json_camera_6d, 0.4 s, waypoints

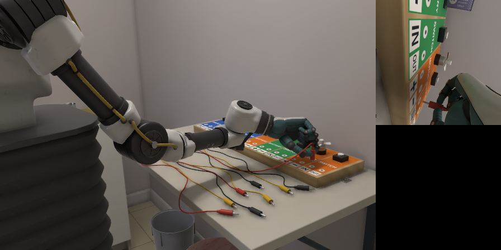R 337 77 881, 60 61 -52, 77 -26 58, 1, tips 17 35 106, 19 57 108, 7 45 65, -10 42 58, -22 41 53. Base. Camera 1261, -5 -96 -28
{"arm": {"position": [0.337, 0.077, 0.881], "rotation": [-0.221, 0.747, 0.627, 0.768, -0.263, 0.584], "gripper": 0.001, "thumb": [0.017, 0.035, 0.106], "index": [0.019, 0.057, 0.108], "middle": [0.007, 0.045, 0.065], "ring": [-0.010, 0.042, 0.058], "little": [-0.022, 0.041, 0.053]}, "base": [0.000, 0.000, 0.000]}

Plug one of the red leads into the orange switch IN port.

{"arm": {"position": [0.337, 0.084, 0.882], "rotation": [-0.239, 0.750, 0.616, 0.769, -0.240, 0.592], "gripper": 0.000, "thumb": [0.018, 0.038, 0.105], "index": [0.020, 0.053, 0.106], "middle": [0.007, 0.045, 0.065], "ring": [-0.010, 0.042, 0.057], "little": [-0.021, 0.041, 0.053]}, "base": [0.000, 0.000, 0.000]}
